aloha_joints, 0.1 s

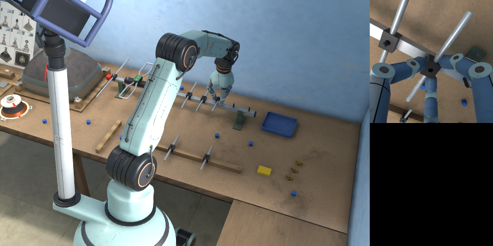R joints 12 27 82 7 59 74, 539 -94 825, 1 6 -100, 1 -100 -6, 22, tips 0 -16 146, 18 10 147, -18 10 147. Torso joints 110. Base. Camera -751 -471 1915, 68 28 -68, 38 -92 0
[0.203, 0.469, 1.436, 0.122, 1.031, 1.300, 0.16, 0.000, -0.016, 0.146, 0.018, 0.010, 0.147, -0.018, 0.010, 0.147, 0.110, 0.000, 0.000, 0.000]

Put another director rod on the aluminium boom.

[0.203, 0.474, 1.443, 0.123, 1.017, 1.299, 0.05, 0.000, -0.008, 0.143, 0.004, 0.004, 0.141, -0.005, 0.004, 0.141, 0.110, 0.000, 0.000, 0.000]
